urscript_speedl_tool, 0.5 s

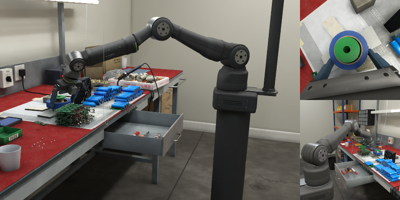R -393 403 1563, -37 88 29, 61 0 79, 105. Camera 568, 1 24 97, 100 -2 0

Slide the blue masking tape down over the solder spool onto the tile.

speedl(in_tool([-0.015, 0.000, 0.030, 0.00, 0.01, 0.00]), a=5)
rq_move(34)
